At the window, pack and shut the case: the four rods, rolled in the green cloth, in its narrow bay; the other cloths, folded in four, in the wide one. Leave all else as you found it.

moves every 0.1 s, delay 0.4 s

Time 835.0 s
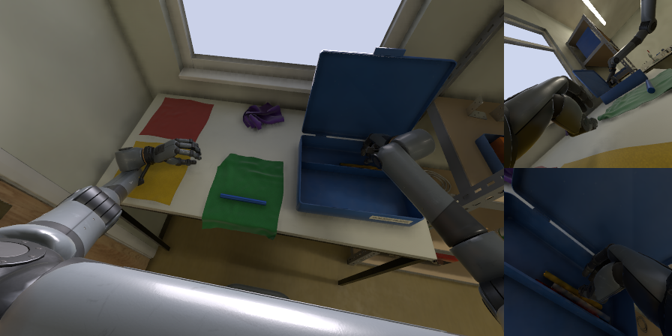C557 R604657363500600502515499599018t517529624i525564625m506564625r487540567e608599249 L451657363579559514442581489022t517472624i525434625m506434625r486434621e420604289 E510556

R500509499501500499500
R500510499502500499500
R500510499
R500507500
R500505500501500500500
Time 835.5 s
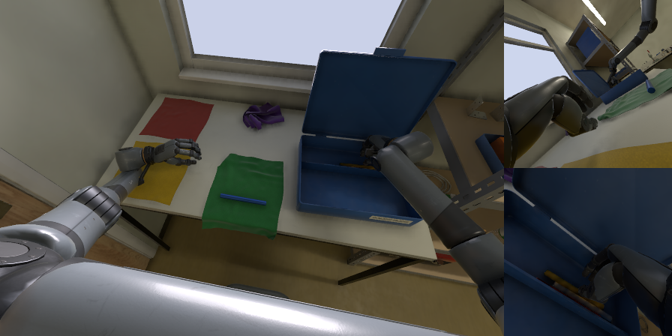C557 R604659362500600502515498599018t517529624i525564625m506564625r487540567e607600248 L451657363579559514442581489022t517472624i525434625m506434625r486434621e420604289 E510556

R500503500
hold
hold
hold
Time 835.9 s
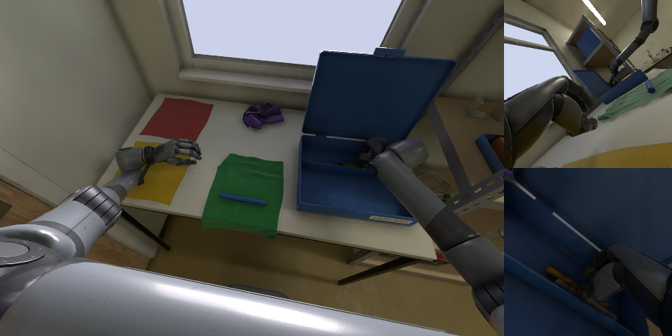C557 R604663362500600504515496599018t517529624i525564625m506564625r487540567e606601248 L451657363579559514442581489022t517472624i525434625m506434625r486434621e420604289 E510556

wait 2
R500501499
R500502499499499499500
R500503500
R501503501
R501504501
R501505502t499501500
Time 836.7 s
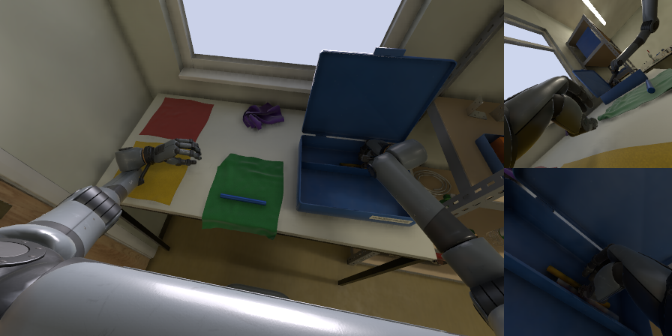C557 R604664362501600505515495599018t517529624i525564625m506564625r487540567e606602247 L451657363579559514442581489022t517472624i525434625m506434625r486434621e420604289 E510556

R500501500t499501499
hold
hold
R500501499
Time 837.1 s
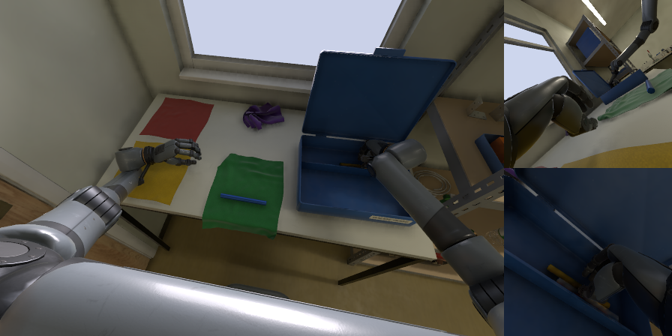C557 R605664363501600504514496599018t517529624i525564625m506564625r487540567e606602249 L451657364579559514442581490022t517472624i525434625m506434625r486434621e421604289 E510556

Rt499498500
hold
hold
Rt500499501
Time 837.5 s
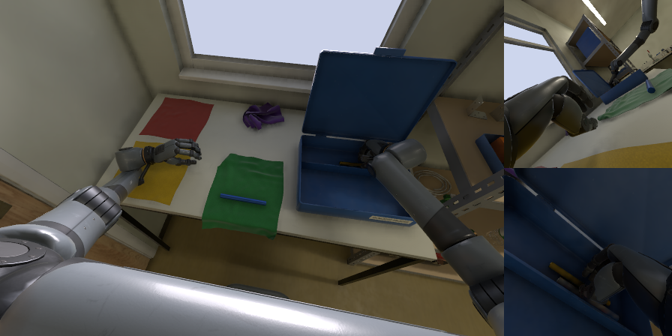C557 R604664362501600504514496599016t517531623i525564625m506564625r487540567e606602248 L451657363579559514442581489022t517472624i525434625m506434625r486434621e420604289 E510556

Rt500499501
hold
hold
hold
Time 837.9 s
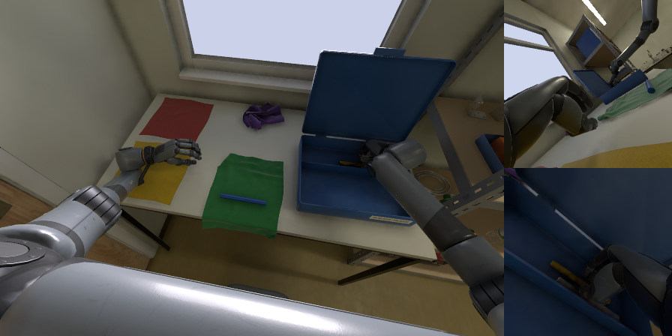C557 R604664362501600504514496599018t516529623i525564625m506564625r487540567e606602248 L451657363579559514442581490022t517472624i525434625m506434625r486434621e420604289 E510556

hold
R501502500
Rt501501500
R501502501
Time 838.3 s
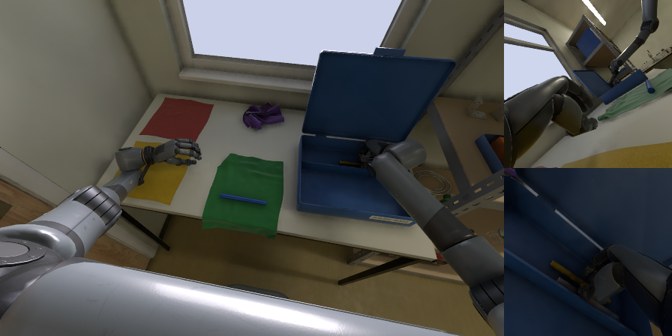C557 R604664362501600504514496599018t516529624i525564625m506564625r487540567e606602248 L451657363579559514442581490022t517472624i525434625m506434625r486434621e420604289 E510556

R501503502
R500503502
R500503502
R500503502
R500503502t499499500
R500503501t499498501
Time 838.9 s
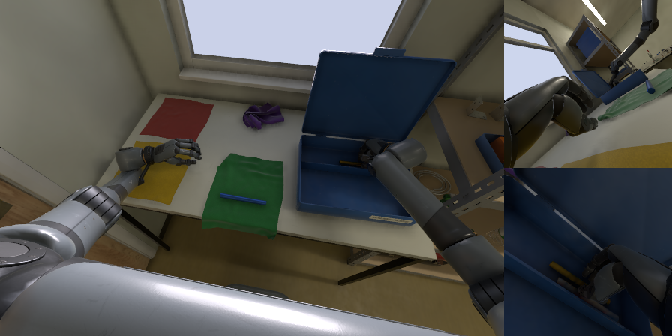C557 R605664363501600504514496599017t517530624i525564625m506564625r487540567e606602249 L451657364579559514442581490022t517472624i525434625m506434625r486434621e420604289 E510556

hold
R500502500t499496501
Rt500498500
R500500501
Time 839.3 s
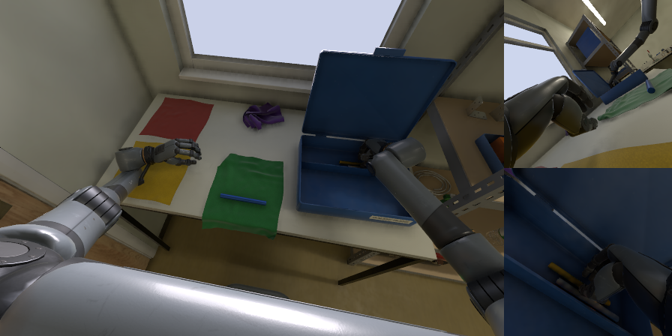C557 R605664364501600504514496599015t517532623i525564625m506564625r487540567e605602249 L451657363579559514442581489022t517472624i525434625m506434625r486434621e420604289 E510556

R500501501
hold
R500501500
R500502499
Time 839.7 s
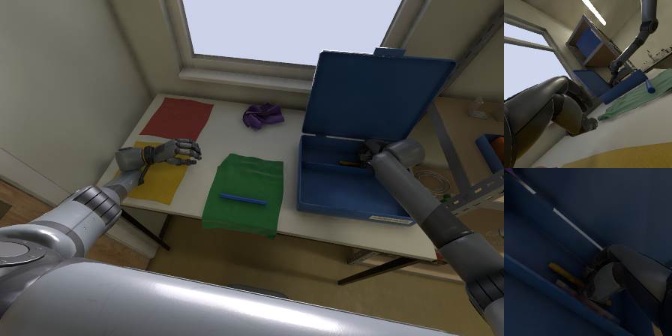C557 R605665364501600504514496599017t517530624i525564625m506564625r487540567e605602250 L451657363579559514442581489022t517472624i525434625m506434625r486434621e420604289 E510556

hold
R500502500t500499500
R500502500
hold
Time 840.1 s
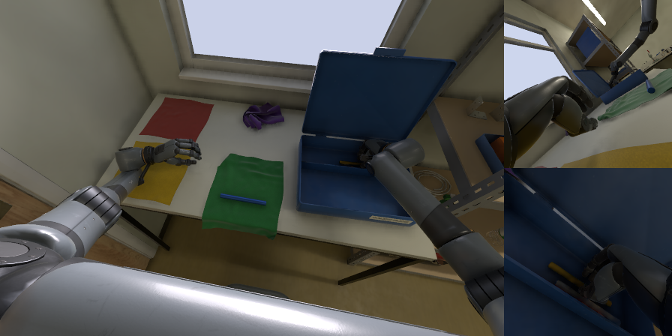C557 R605665364501600504514496599018t517529624i525564625m506564625r487540567e605602250 L451657363579559514442581489022t517472624i525434625m506434625r486434621e420604289 E510556

hold
hold
Rt500497500
R500501499
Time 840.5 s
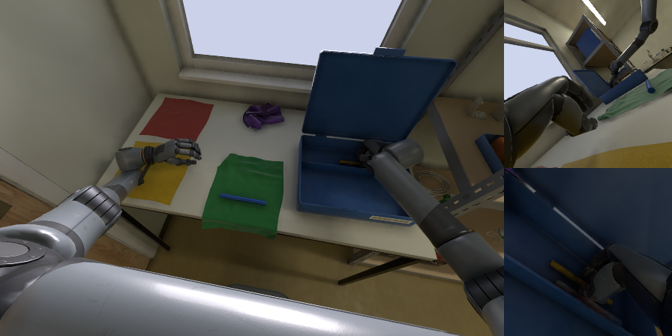C557 R605666364501600504514496599016t517531623i525564625m506564625r487540567e605602250 L451657363579559514442581489022t517472624i525434625m506434625r486434621e420604289 E510556

R500502500
R500503500
R500504500501500501500t500496501
hold
hold
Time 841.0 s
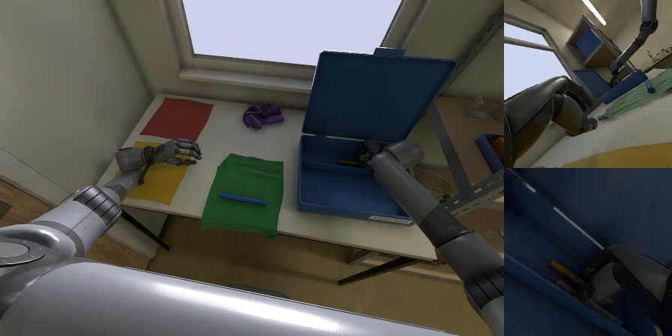C557 R605666364501600504514496599016t517531623i525564625m506564625r487540567e605602250 L451657363579559514442581489022t517472624i525434625m506434625r486434621e420604289 E510556

Rt500495502
Rt499494502
R500502499
hold
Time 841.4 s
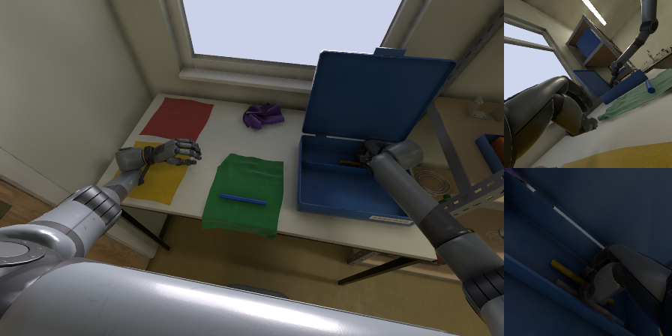C557 R605667364500600505514495599016t517531623i525564625m506564625r487540567e604602250 L451657363579559514442581489022t517472624i525434625m506434625r486434621e420604289 E510556

Rt499493501
hold
hold
Rt499499501i500496500m500497500
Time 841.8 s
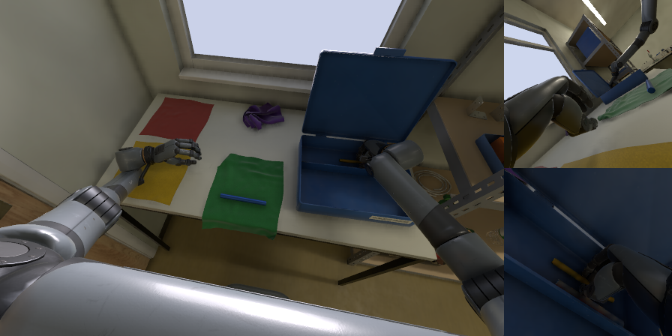C557 R605667364500600505514495599016t517531624i525564625m506564625r487540567e604602250 L451657363579559514442581489022t517472624i525434625m506434625r486434621e420604289 E510556

Rt500504500i499494499m500494499
Rt500505500i499493500m500494500
Rt500506500i499494500m500495500
Rt500502500i500499500m500500499
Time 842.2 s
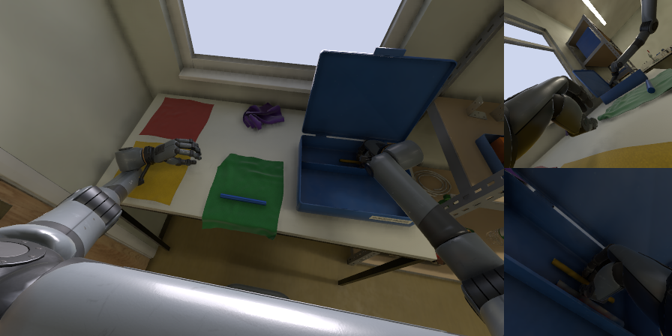C557 R605667365500600505514495599016t517531624i525564625m506564625r487540567e604602250 L451657363579559514442581489022t517472624i525434625m506434625r486434621e420604289 E510556

Rt500506498i500498498m500499498r500500499
Rt501507497i500498498m500498498r500500497
Rt501509497i500495498m500496499
R501501500r500500497
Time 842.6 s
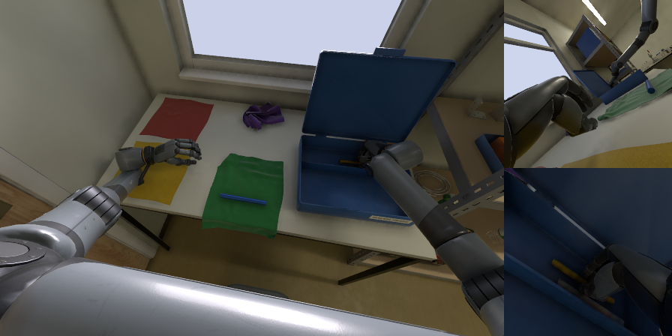C557 R605667364500600505514495599009t517533624i524558625m506559625r487540567e604602250 L451657364579559514442581490022t517472624i525434625m506434625r486434621e420604289 E510556

Rt500508498r500500497
Rr500500497
Rr500500497
R501502500
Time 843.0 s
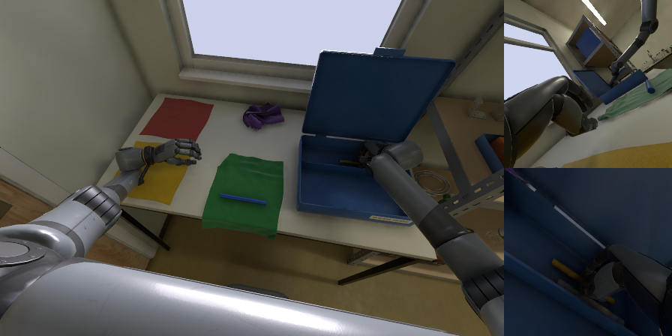C557 R605667364500600505514495599008t517534623i525559624m506559624r487540564e604602250 L451657364579559514442581490022t517472624i525434625m506434625r486434621e420604289 E510556

Rr500501498
hold
hold
Rr500501499
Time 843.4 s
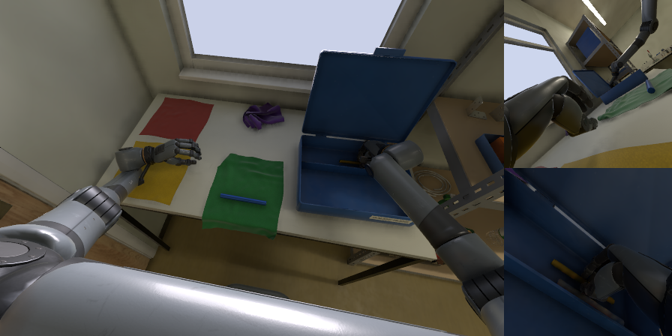C557 R605667364500600505514495599007t517534624i524558624m506558624r487540560e604602250 L451657364579559514442581490022t517472624i525434625m506434625r486434621e420604289 E510556

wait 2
R500500500
R500499500
R501497500
R501494500
R500492500
R500494500
R500495500
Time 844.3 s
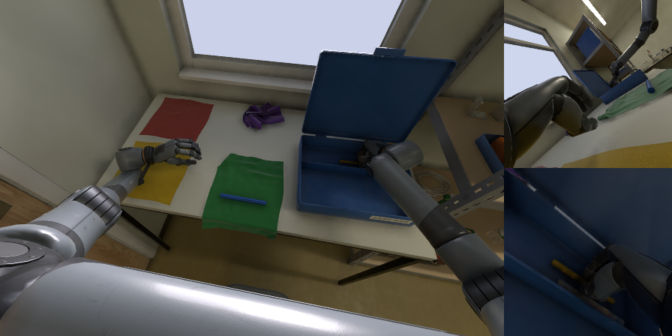C557 R605667364500600505514495599007t517534624i524558624m506558624r487542558e604602250 L451657363579559514442581489022t517472624i525434625m506434625r486434621e420604289 E510556

R500496501
Rt500499501i500499501m500498501r500498508
R500499500
Rt500500501i500498501m500497501r500499507
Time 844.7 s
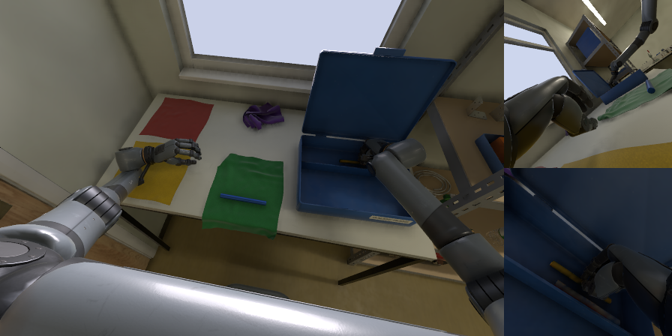C557 R605664364500600505514495599000t517541622i524554623m506555623r487542558e605602249 L451657363579559514442581490022t517472624i525434625m506434625r486434621e420604289 E510556

Rt500502501i500497500m500497500
R500499500502500500500t500501501i500499500m500500501
R500498501504500499500t501503499i500497499m500498499
R500497501507500499500t501507498i500495499m500496499r500500497
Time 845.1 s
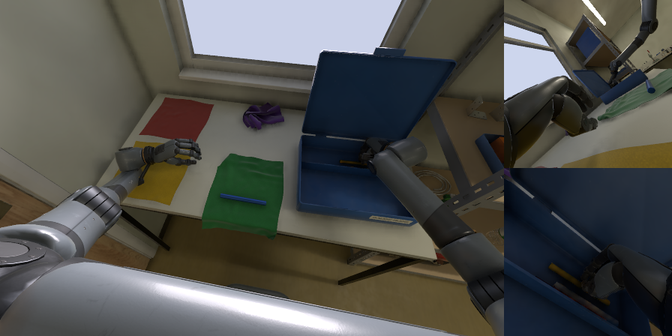C557 R605663364500600505514495599000t517540623i524554624m506554624r487540564e605601249 L451657363579559514442581489022t517472624i525434625m506434625r486434621e420604289 E510556

R500496502510500498500
R500496501511500498500t500503499i500497499m500498499r500500497
R500496502512500498500r500500497
R501497502510500499500m500499500r500501498
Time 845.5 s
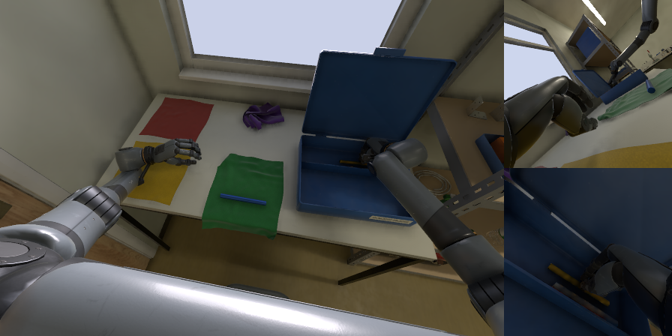C557 R605663364501600508514492599000t517540624i524553625m506552625r487540566e605602248 L451657363579559514442581489022t517472624i525434625m506434625r486434621e420604289 E510556

R500498501507500499500t501504499m500499500
R501499500505500499500i500497499
R500500500
hold
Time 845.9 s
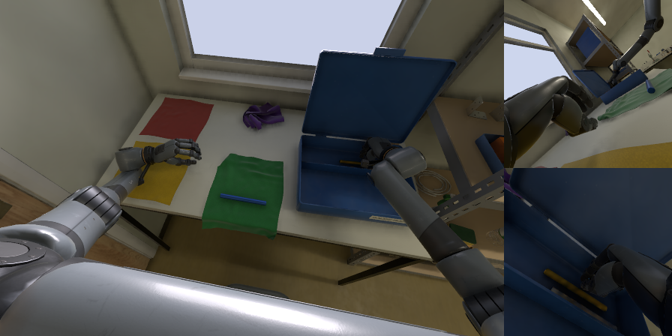C557 R605661366504597523514476596000t516541623i524552625m506550624r487540563e603606243 L451657363579559514442581489022t517472624i525434625m506434625r486434621e420604289 E510556

hold
hold
Rt502507497i500502500m500502500
hold
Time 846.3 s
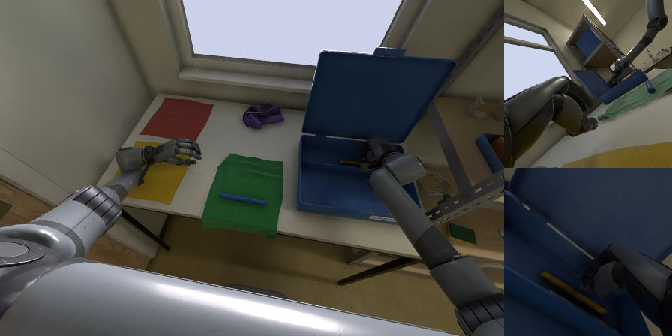C557 R605660366505595531514469594000t517541624i524552625m506550624r487541562e601608241 L451657363579559514442581489022t517472624i525434625m506434625r486434621e420604289 E510556

Rt501507497
Rt501508497i500502500m500502500
Rt502508497
Ri500502500m500502500
Ri500502500m500502500
Rt501506497
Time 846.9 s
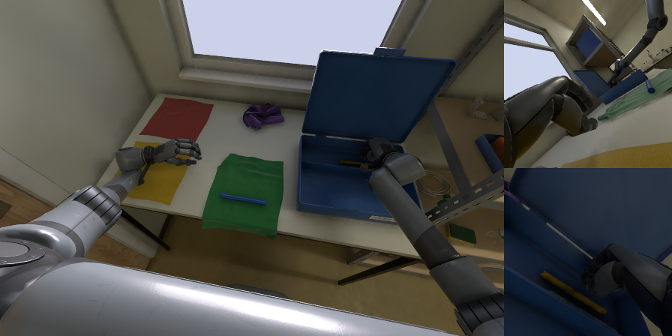C557 R605660367505595531514469594000t517544622i524555625m506553625r487541562e601608241 L451657363579559514442581489022t517472624i525434625m506434625r486434621e420604289 E510556

Ri500502500m500502500
Rt501505497m500502500
Rt501505498i500502500
Rt501504498m500502500
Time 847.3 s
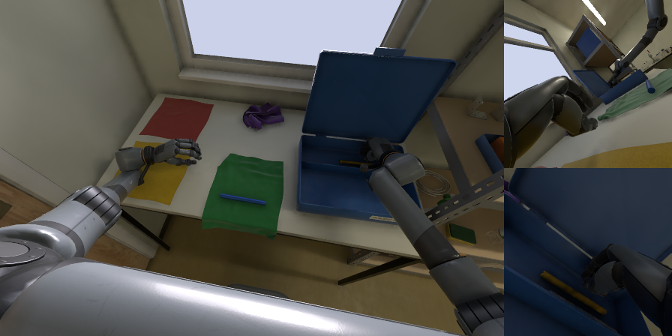C557 R605660367505595531514469594000t518548621i525559626m506556625r487541562e601608241 L451657363579559514442581489022t517472624i525434625m506434625r486434621e420604289 E510556

Ri500502500
Rm500502500
Ri500502500
Rm500502500
Ri500502500
Rt501503499m500502500
Ri500502500
